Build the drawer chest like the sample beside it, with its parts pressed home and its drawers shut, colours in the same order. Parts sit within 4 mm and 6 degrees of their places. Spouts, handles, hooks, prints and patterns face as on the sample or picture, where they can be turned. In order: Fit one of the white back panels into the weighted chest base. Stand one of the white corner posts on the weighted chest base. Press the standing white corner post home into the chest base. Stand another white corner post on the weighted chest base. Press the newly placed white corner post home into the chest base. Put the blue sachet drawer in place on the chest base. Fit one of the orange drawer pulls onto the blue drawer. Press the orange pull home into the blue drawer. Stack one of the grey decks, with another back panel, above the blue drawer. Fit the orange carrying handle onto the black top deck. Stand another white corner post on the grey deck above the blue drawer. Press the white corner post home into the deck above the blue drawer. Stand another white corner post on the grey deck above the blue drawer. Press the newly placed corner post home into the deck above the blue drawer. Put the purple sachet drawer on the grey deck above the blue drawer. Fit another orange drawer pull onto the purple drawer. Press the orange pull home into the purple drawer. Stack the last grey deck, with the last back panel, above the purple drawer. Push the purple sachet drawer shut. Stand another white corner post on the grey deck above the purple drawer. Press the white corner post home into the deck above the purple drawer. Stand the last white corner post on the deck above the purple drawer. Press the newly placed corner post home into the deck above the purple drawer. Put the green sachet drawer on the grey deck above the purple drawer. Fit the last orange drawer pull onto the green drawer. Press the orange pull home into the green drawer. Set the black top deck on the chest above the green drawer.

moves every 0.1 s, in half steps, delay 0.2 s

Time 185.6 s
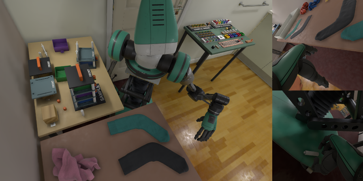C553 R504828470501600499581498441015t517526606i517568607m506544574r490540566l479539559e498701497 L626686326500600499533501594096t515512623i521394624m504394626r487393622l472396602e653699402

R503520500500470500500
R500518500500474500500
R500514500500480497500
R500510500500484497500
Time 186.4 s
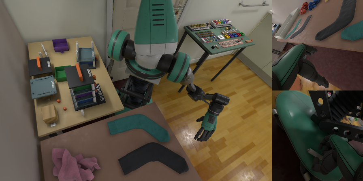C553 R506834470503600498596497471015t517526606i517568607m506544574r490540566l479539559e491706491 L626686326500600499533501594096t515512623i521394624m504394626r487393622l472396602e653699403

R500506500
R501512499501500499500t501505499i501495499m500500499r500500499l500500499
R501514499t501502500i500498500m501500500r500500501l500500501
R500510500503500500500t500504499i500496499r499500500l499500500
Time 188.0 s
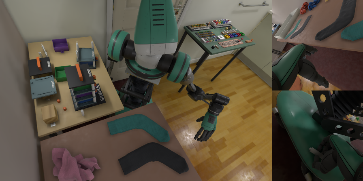C553 R506837470503600500596497471004t517533607i518561608m506544574r490540566l479539560e491708487 L626686326500600499533501594096t515512623i521394624m504394626r487393622l472396602e653699403

Rt500499499i500498498r500500499l500500499
Rt500501498m500500497r500500497l500500497
Rt501502498i501496498
Rt501503499m500500497r500500497l501500497
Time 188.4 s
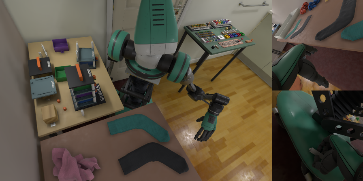C553 R506837470503600500596497471004t517532606i518559608m506544574r490540566l479539559e491708487 L626686326500600499533501594096t515512623i521394624m504394626r487393622l472396602e653699403

Rm500500497r500500497
Rm500500497l500501498
Rm500500497r500501498l500501498
R500498500m500500497r500501498
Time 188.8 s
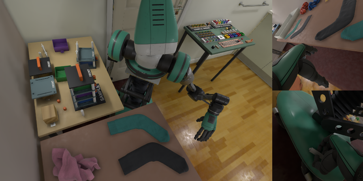C553 R506837470503600500596497471003t518533606i519558608m506544569r490540562l479539556e491708487 L626686326500600499533501594096t515512623i521394624m504394626r487393622l472396602e653699403

R500496500
R500494500
R500490500
R500490500
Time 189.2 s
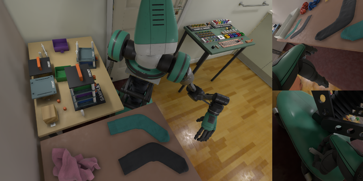C553 R506836470503600500596497471003t518533606i519558608m506544566r490541560l479540554e491708488 L626686326500600499533501594096t515512623i521394624m504394626r487393622l472396602e653699403

hold
R500498500
hold
hold
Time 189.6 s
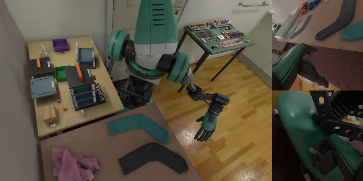C553 R506835470503600500596497471003t518533606i519558608m506544566r490541560l479540554e491707490 L626686326500600499533501594096t515512623i521394624m504394626r487393622l472396602e653699403

R497498500500508500500
R497498500500514500500
R497498500500520500500
R497498500500526500500
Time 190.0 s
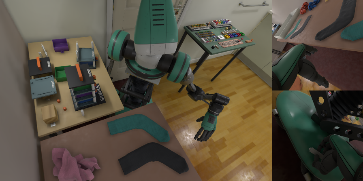C553 R505834470503600500594497467003t518533606i519558608m506544566r490541560l479540554e491707490 L626686326500600499533501594096t515512623i521394624m504394626r487393622l472396602e653699403

R497498500499532501500
R497498500499534501500
R496498499500534500500
R494498500500534500500
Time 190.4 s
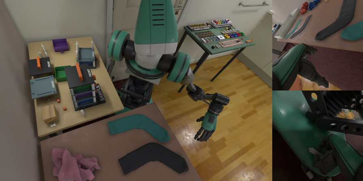C553 R505834470502600499586498449003t518533606i519558608m506544566r490541560l479540554e495706491 L626686326500600499533501594096t515512623i521394624m504394626r487393622l472396602e653699403

R496498501500532500500
R497498500499530501500
R499498499499524501500
R497498500500516500500
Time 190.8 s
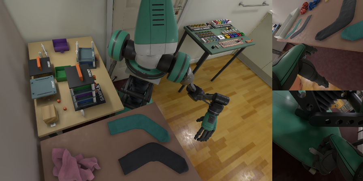C553 R504834469503600499571497429003t518533606i519558608m506544566r490541560l479540554e500706491 L626686326500600499533501594096t515512623i521394624m504394626r487393622l472396602e653699403

R497500500500508500500
hold
hold
hold
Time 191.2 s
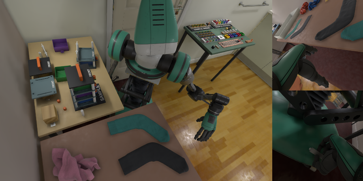C553 R504834469502600498563497422003t518533606i519558608m506544566r490541560l479540554e501706491 L626686326500600499533501594096t515512623i521394624m504394626r487393622l472396602e653699403

R500494497e508496500 L500492500
R497480494499500501500e523488494 L501476501e504478501
R497468494e527476490 L501462501e504460507
R500464500e523470489 L501462501e501456510
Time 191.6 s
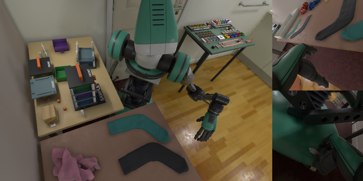C553 R503833469502600498563498422003t518533606i519558608m506544566r490541560l479540554e504704491 L626685326500600500533501594096t515512623i521394624m504394626r487393622l472396602e653697402

R503472506e516476490 L500476500e500466511
R503486508e513490493 L499494499
R501496504503500500500
hold
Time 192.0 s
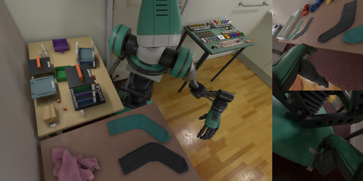C553 R503826469502600497563497422003t518533606i519558608m506544566r490541560l479540554e507700489 L627678327500600499533501594096t515512623i521394624m504394626r487393622l472396602e653689404

hold
L500498500
hold
R499496499t499502499r500501499 L500494500
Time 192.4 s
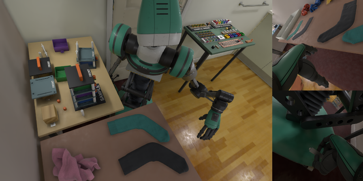C553 R504826469502600499563498422003t518533606i519558608m506544566r490541560l479540554e508700489 L626678326500600500533501594096t515512623i521394624m504394626r487393622l472396602e653690404

R497488497e499490499 L500484500e501484501
R500478497499500499500e500480497 L501474501e501472504
R500468497e499470499 L500464503e500462508
R499462499e500464503 L500462503e501456510
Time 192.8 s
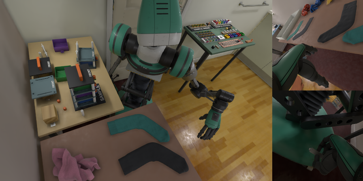C553 R503824469502600498563498422003t518533606i519558608m506544566r490541559l479540554e508697489 L626676326500600499533501594096t515512623i521394624m504394626r487393622l472396602e654687404

R499454499500500500500e503456508 L500452500e504450507
R500448500e509452514 L500448500500500500500e506448503
R500448500e510452516 L500448500e504448501
R500454500e504456510 L500454500e503452506
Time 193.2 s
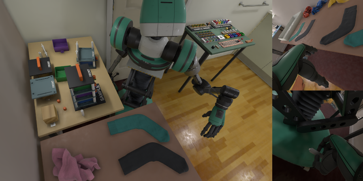C553 R503815468502600498563497422003t517533606i519558608m506544566r490541559l479540554e509688491 L626666327500600499533501594096t515512623i521394624m504394626r487393622l472396602e655676405

R500456500e503456508 L500456500e503452506
R500460500e500460506 L500460500e503454508
R500460500e500460506 L500460500e501456507
R500458500e503458508 L500458500e501456504
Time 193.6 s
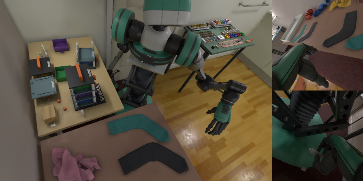C553 R503805468502600498563497422003t517534606i519558608m506544566r490541559l479540554e510679493 L627656327500600499533501594096t515512623i521394624m504394626r487393622l472396602e656666405

R500458500e504460507 L500458500e503456506
R501460501e501462504 L500460500e501458507
R500458503e501458507 L500458500e501456504
R500458503e501458507 L500458500e501456504
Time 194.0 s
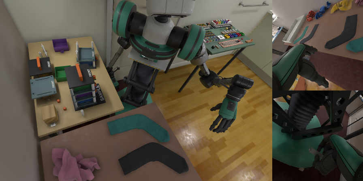C553 R503796468502600498563497422003t517533606i519558608m506544566r490541559l479540554e510670494 L626648327500600499533501594096t515512623i521394624m504394626r487393622l472396602e656656406

R500460500e500460503 L499462499e501458507
R500458500e501460504 L499460499e503456506
R499460501e501460504 L500458500e501456504
R500462500e500462503 L500462500e501458504
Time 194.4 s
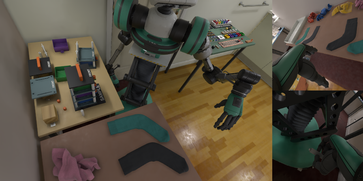C553 R503787468502600498563497422003t517534606i519558608m506544566r490541559l479540554e511661496 L626639327500600499533501594096t515512623i521394624m504394626r487393622l472396602e657646407

R500460500e501460504 L500460500e501458504
R501460501e501460504 L500460500e501458504
R501460501e501460504 L500460500e500458503
R500460503e501460504 L500462500e500458503
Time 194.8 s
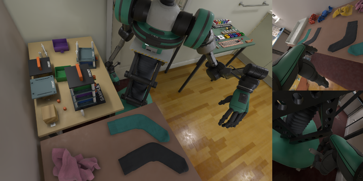C553 R503779468502600498563497422003t517534606i519558608m506544566r490541559l479540554e511653496 L626630327500600499533501594096t515512623i521394624m504394626r487393622l472396602e657637407

R499460501e500460503 L499462499e500458503
R500462500e499460501 L499464499e501458504
R500462500e499460501 L500462500e500458503
R501460501e501460501 L500460500e500458503
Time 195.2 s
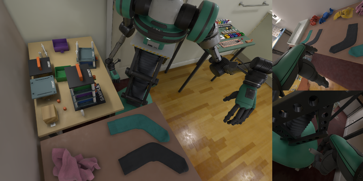C553 R503770469502600498563497422003t517534606i519558608m506544566r490541559l479540554e511645497 L626622326500600499533501594096t515512623i521394624m504394626r487393622l472396602e657628408

R500460503e500460500 L500462500e500458503
R501460501e500460500 L500462500e500458503
R500464500e496462496 L500466500e499460504
R500472500e490466487 L500472500e497464508
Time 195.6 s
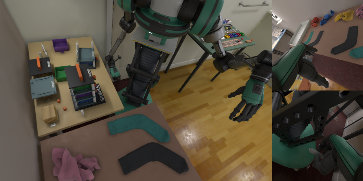C553 R503762469502600498563497422003t517534606i519558608m506544566r490541559l479540554e511636497 L626614326500600499533501594096t515512623i521394624m504394626r487393622l472396602e657619408

R499480501e492476489 L500482500e499474507
Re499488496 L500490500e500486503
R500498500 L500498500e500498497
hold
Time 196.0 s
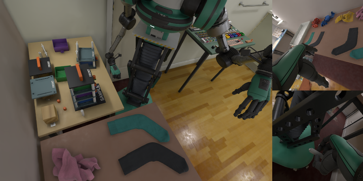C553 R504756469502600498563497422003t517533606i519558608m506544566r490541559l479540554e509631495 L626608326500600499533501594096t515512623i521394624m504394626r487393622l472396602e657613410

hold
hold
hold
R499482499501500501500e507486524
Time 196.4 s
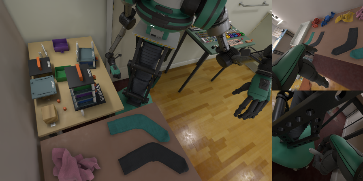C553 R504756469502600498563497422003t517533606i519558608m506544566r490541559l479540554e510631496 L626609326500600499533501594096t515512623i521394624m504394626r487393622l472396602e657614410

R499462499503500500500e510474549
R501444496503498497500e501462566
R503432492506496494500e485454575
R501418487508494492500e461446579
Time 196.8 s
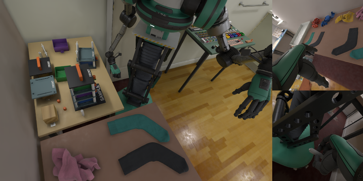C553 R503751469502600499563498422003t517534606i519558608m506544566r490541559l479540554e511626504 L626608326500600499533501594096t515512623i521394624m504394626r487393622l472396602e657614410

R504410484511494489500e448444569
R507406482513492487500e465452552 L499498499
R503408480514492489500e480462537
R496410476513496490500e483470528
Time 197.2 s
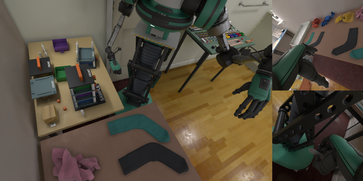C553 R504733467508599507566500425003t517534606i519558608m506544566r490541559l479540554e503615519 L626608326500600499533501594096t515512623i521394624m504394626r487393622l472396602e657613410

R491410469511498492500e480474523
R489414463511502492500
R483418458510506493500
R477422452508512494500
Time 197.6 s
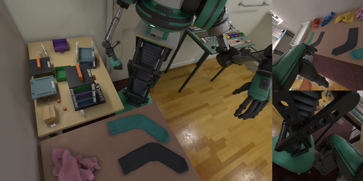C553 R503714461514598516569502427003t517534606i519558608m506544566r490541559l479540554e499609524 L626608326500600499533501594096t515512623i521394624m504394626r487393622l472396602e657614410

R473428445507516496500
R470434439504520496500
R466440435501524499500
R460446435499528501500e506518486
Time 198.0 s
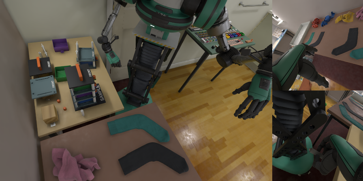C553 R499698451520596520561504421003t517534606i519558608m506544566r490541559l479540554e496609524 L626608326500600499533501594096t515512623i521394624m504394626r487393622l472396602e657614410

R455450435497528503500e507522482
R449456438496528504500
R443462441496528507500
R438468444494528508500
